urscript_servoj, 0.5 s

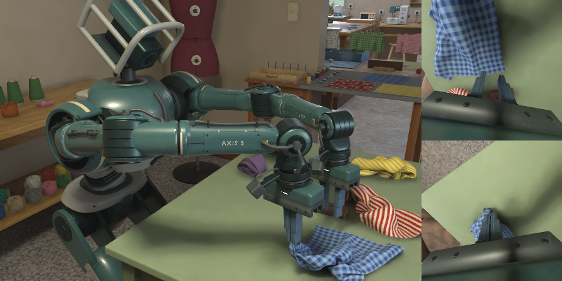R joints 108 21 -109 59 110 -85 -40, 601 -161 899, 6 4 -100, -97 26 -4, 1. L joints 96 0 -93 38 -84 91 -73, 616 40 865, 4 -2 -100, -93 35 -4, 28. Torso joints 245. Base. Camera 844 -821 1362, -52 78 -35, 84 55 -2
servoj([1.8872, 0.3750, -1.8974, 1.0356, 1.9279, -1.4802, -0.7023]) # right
rq_move(253) # right
servoj([1.6838, 0.0038, -1.6261, 0.6577, -1.4662, 1.5824, -1.2778]) # left
rq_move(189) # left
set_torso([0.245])
set_base([0.000, 0.000, 0.0000])

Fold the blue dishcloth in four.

servoj([1.8797, 0.3831, -1.8679, 1.0361, 1.9038, -1.5002, -0.9480]) # right
rq_move(255) # right
servoj([1.6624, -0.0552, -1.6321, 0.5735, -1.4727, 1.5667, -1.2957]) # left
set_base([0.000, 0.000, -0.0002])
